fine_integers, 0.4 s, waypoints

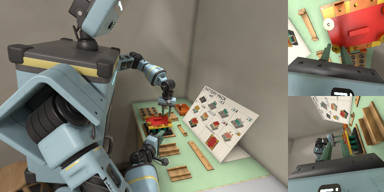R 326 70 132, 60 80 0, 0 0 -100, 28. L 406 336 97, 0 1 -100, -94 33 0, 32. Base. Camera 183 -563 633, 7 91 -40, 100 -8 0
32567,7028,13152,-15125,5057,-5110,2833,40599,33608,9744,-18165,25618,90,3166,0,0,0

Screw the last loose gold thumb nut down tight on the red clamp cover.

32589,7024,13152,-15124,5060,-5106,2834,40604,33515,9737,-27396,15430,92,3166,-7,-1,1
